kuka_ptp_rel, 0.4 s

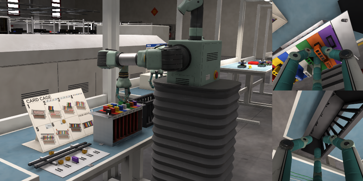R joints 108 63 -119 103 -111 89 -169, 465 -390 251, 1 1 -100, 100 -1 1, 30, tips 0 -23 147, 20 12 146, -20 11 147. L joints 86 5 -98 83 -120 95 -42, 495 -53 202, -1 -4 -100, -2 -100 4, 7, tips 0 18 146, 5 -6 144, -7 -6 144. Torso joints 450. Base. Camera -562 1376 627, 55 -81 -20, -83 -56 2

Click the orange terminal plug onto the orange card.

R: PTP_REL {A1 -0.21, A2 -0.30, A3 0.02, A4 -0.63, A5 0.24, A6 -0.08, A7 -0.34}
R: GRIP(30.2)
L: PTP_REL {A1 -1.41, A2 -0.42, A3 -0.65, A4 -1.46, A5 -0.40, A6 -1.25, A7 -0.29}
L: GRIP(8.3)
L: SET_thumb({thumb_x 0.0, thumb_y 3.7, thumb_z 3.6})
L: SET_index({index_x -12.1, index_y -6.2, index_z -6.9})
L: SET_middle({middle_x 14.8, middle_y -6.0, middle_z -8.7})
